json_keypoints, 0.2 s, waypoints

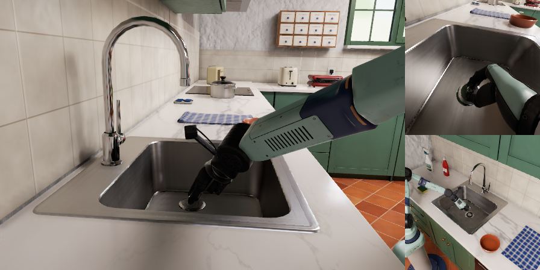R 560 -142 843, 50 -5 -87, -10 -99 0, 13, tips 15 33 124, 24 61 125, 6 60 125, -10 43 56, -22 42 51. Camera 483 562 1187, 8 -96 -25, -100 -9 2
{"arm": {"points": [500.5, -136.0, 947.3, 562.0, -126.0, 843.4, 558.6, -158.5, 843.4], "thumb": [15.3, 32.8, 123.9], "index": [23.5, 60.6, 125.5], "middle": [6.0, 60.3, 125.0], "ring": [-9.9, 42.6, 56.0], "little": [-21.7, 41.9, 50.6]}}

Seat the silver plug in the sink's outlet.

{"arm": {"points": [481.2, -150.5, 928.2, 542.2, -148.5, 824.4, 539.6, -168.4, 824.4], "thumb": [16.3, 48.2, 118.8], "index": [22.0, 52.2, 122.9], "middle": [5.9, 53.1, 121.9], "ring": [-10.0, 42.8, 55.9], "little": [-21.0, 41.0, 51.1]}}
